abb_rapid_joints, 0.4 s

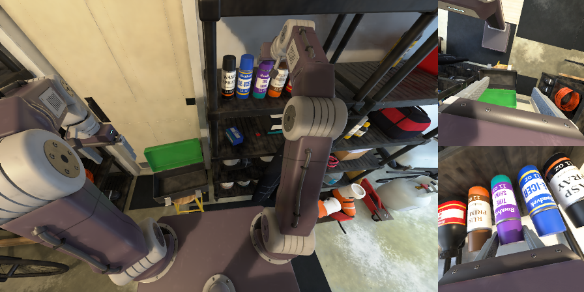R joints 10 28 52 3 45 -3, 673 -286 1531, 81 -11 -57, 14 99 1, 59. L joints 27 7 96 0 77 -27, 345 333 1361, 0 0 -100, 0 100 0, 110. Torso joints 890. Head -6 52. Camera 18 -8 1804, 61 -6 -79, -10 -99 0
T_ROB_R: MoveAbsJ [10.1,27.6,52.3,2.9,44.8,-2.7], vmax, fine, tool0;
T_ROB_R: g_MoveTo 58.9;
T_ROB_L: MoveAbsJ [27.2,6.5,96.4,0.0,77.1,-27.2], vmax, fine, tool0;
T_ROB_L: g_MoveTo 110.0;
Set_torso [889.8];
Set_head [-6.0,52.0];

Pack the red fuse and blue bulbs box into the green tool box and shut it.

T_ROB_R: MoveAbsJ [10.1,27.7,52.1,2.8,45.1,-2.7], vmax, fine, tool0;
T_ROB_R: g_MoveTo 73.9;
